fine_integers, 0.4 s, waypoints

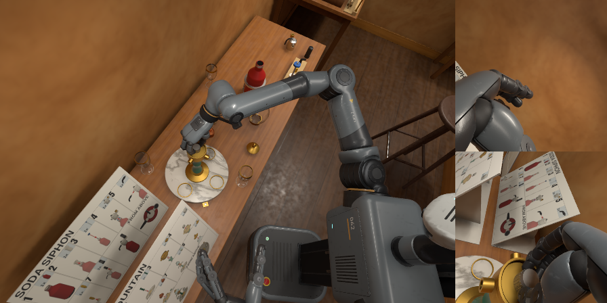R 605 -292 254, -1 0 -100, 75 66 -1, 17, tips 16 31 123, 25 66 124, 6 63 124, -13 40 62. L 477 54 496, 20 -98 7, -98 -20 -2, 96, tips 17 13 122, 29 -106 123, 6 -107 125, -18 -107 121. Base. Camera 537 85 1012, -5 -44 -90, -99 -10 10
60513,-29159,25444,-12904,-28576,77,1708,1557,3076,12276,2520,6554,12442,560,6314,12391,-1324,4048,6154,47687,5409,49587,12937,-10767,14015,9600,1684,1262,12196,2906,-10595,12350,560,-10687,12460,-1800,-10704,12098,0,0,0

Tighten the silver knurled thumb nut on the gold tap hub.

60503,-28965,25519,-22157,-22302,25,245,1974,5252,11488,2420,5250,12038,560,5310,11986,-1328,4150,5772,47630,5439,49595,12942,-10764,14021,9600,1683,1261,12196,2905,-10594,12350,560,-10686,12460,-1800,-10704,12098,-6,1,1
